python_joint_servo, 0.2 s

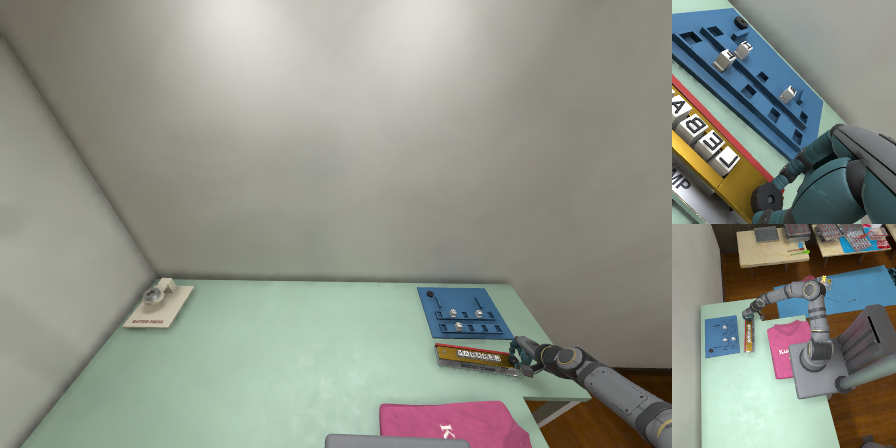R joints 99 62 51 100 -35 17 -35, 385 -353 844, 0 0 -100, 99 -12 0, 13, tips 13 20 105, 14 53 105, 6 38 58. Torso joints 587. Base. Camera 27 160 1576, 81 3 -58, 3 -100 0
arm.servo_j([1.723, 1.078, 0.894, 1.743, -0.616, 0.289, -0.616])
arm.gripper.move(0.013)
arm.move_thumb(0.013, 0.020, 0.105)
arm.move_index(0.014, 0.053, 0.105)
arm.move_middle(0.006, 0.038, 0.058)
torso.move(0.587)
base.move(0.000, 0.000, 0.000)

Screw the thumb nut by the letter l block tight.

arm.servo_j([1.722, 1.076, 0.893, 1.744, -0.616, 0.288, -0.614])
arm.gripper.move(0.018)
arm.move_thumb(0.013, 0.016, 0.105)
arm.move_index(0.013, 0.058, 0.105)
